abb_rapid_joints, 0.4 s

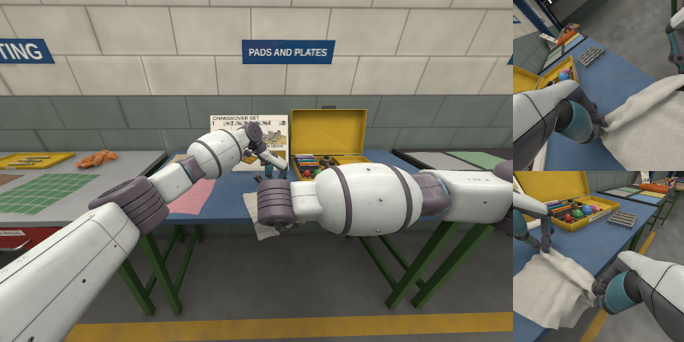R joints 123 38 -98 125 53 -102 164, 682 -77 858, 34 28 -90, 38 -91 -15, 0, tips 18 53 153, 30 63 155, 5 62 153. L joints 112 12 -67 55 96 -76 -53, 903 -81 876, 1 1 -100, 0 100 1, 0, tips 18 -53 153, 33 -59 154, 7 -63 155. Torso joints 324. Base. Camera 258 1 1301, 88 0 -48, 0 -100 0
T_ROB_R: MoveAbsJ [123.3,37.9,-97.9,125.0,53.2,-102.0,163.7], vmax, fine, tool0;
T_ROB_R: g_MoveTo 0.0;
T_ROB_R: Set_thumb [17.8,53.2,152.8];
T_ROB_R: Set_index [29.9,62.6,154.9];
T_ROB_R: Set_middle [5.5,61.9,153.3];
T_ROB_L: MoveAbsJ [111.7,11.9,-66.5,54.6,96.2,-76.3,-53.1], vmax, fine, tool0;
T_ROB_L: g_MoveTo 0.0;
T_ROB_L: Set_thumb [18.4,-53.1,152.5];
T_ROB_L: Set_index [33.1,-58.9,153.8];
T_ROB_L: Set_middle [7.0,-63.3,155.3];
Set_torso [324.2];
Set_base [0.0,0.0,0.0];

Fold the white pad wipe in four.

T_ROB_R: MoveAbsJ [123.3,37.1,-97.9,124.8,53.1,-102.5,164.0], vmax, fine, tool0;
T_ROB_R: g_MoveTo 0.3;
T_ROB_R: Set_thumb [24.2,80.2,141.3];
T_ROB_R: Set_index [28.5,41.9,145.6];
T_ROB_R: Set_middle [6.9,54.6,149.8];
T_ROB_L: MoveAbsJ [111.7,12.1,-66.6,54.2,97.5,-76.3,-54.0], vmax, fine, tool0;
T_ROB_L: Set_thumb [24.6,-79.5,141.7];
T_ROB_L: Set_index [28.1,-42.9,146.7];
T_ROB_L: Set_middle [7.1,-52.2,149.8];
Set_base [0.1,0.0,0.0];
